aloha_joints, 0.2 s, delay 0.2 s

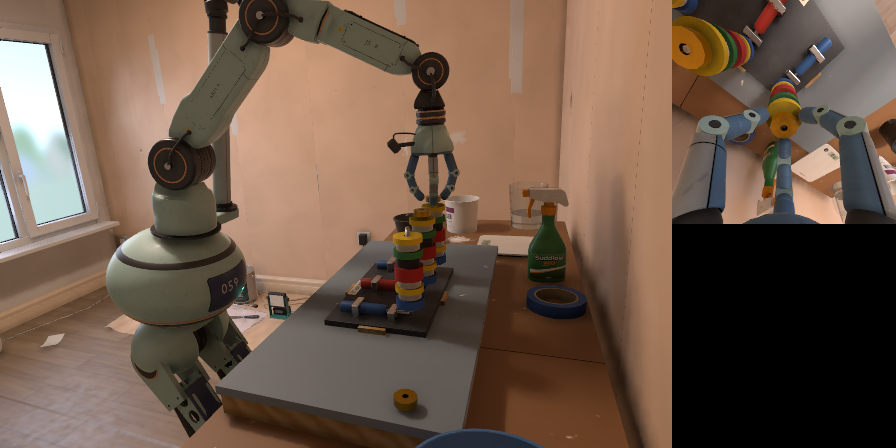R joints -12 28 83 -2 61 -91, 531 118 1001, -1 1 -100, -24 97 1, 40, tips 0 -28 147, 24 14 146, -24 14 146. Torso joints 263. Base. Camera 713 -818 1196, -39 88 -25, 92 38 -8
[-0.214, 0.488, 1.444, -0.027, 1.069, -1.589, 0.28, 0.000, -0.028, 0.147, 0.024, 0.014, 0.146, -0.024, 0.014, 0.146, 0.263, 0.000, 0.000, 0.000]

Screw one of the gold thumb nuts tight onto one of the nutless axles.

[-0.215, 0.488, 1.445, -0.031, 1.067, -2.552, 0.23, 0.000, -0.023, 0.147, 0.021, 0.012, 0.146, -0.021, 0.012, 0.146, 0.263, 0.000, 0.000, 0.000]
